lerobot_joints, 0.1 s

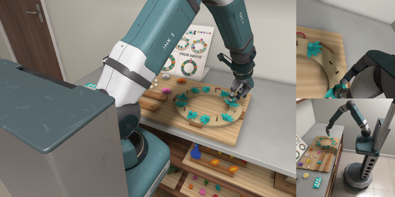R joints 19 36 104 17 21, 590 -154 100, -13 27 -95, 78 -56 -27, 3, tips 15 34 124, 16 59 126, 6 44 65. Torso joints 642. Base. Camera -195 -259 595, 69 46 -56, 54 -84 -3
{"j1.pos": 18.9, "j2.pos": 36.3, "j3.pos": 104.1, "j4.pos": 17.0, "j5.pos": 20.7, "grip.pos": 3, "thumb_x.pos": 15.1, "thumb_y.pos": 33.7, "thumb_z.pos": 124.5, "index_x.pos": 15.6, "index_y.pos": 58.8, "index_z.pos": 125.9, "middle_x.pos": 6.4, "middle_y.pos": 44.4, "middle_z.pos": 65.1, "t1.pos": 641.8, "forward.pos": 0.0, "left.pos": 0.0, "turn_left.pos": 0.0}

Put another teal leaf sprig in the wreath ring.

{"j1.pos": 20.8, "j2.pos": 39.3, "j3.pos": 102.2, "j4.pos": 15.5, "j5.pos": 21.3, "grip.pos": 0, "thumb_x.pos": 15.9, "thumb_y.pos": 42.0, "thumb_z.pos": 122.2, "index_x.pos": 16.8, "index_y.pos": 50.7, "index_z.pos": 123.5, "middle_x.pos": 6.3, "middle_y.pos": 44.3, "middle_z.pos": 64.9, "t1.pos": 641.8, "forward.pos": 0.0, "left.pos": 0.0, "turn_left.pos": 0.0}
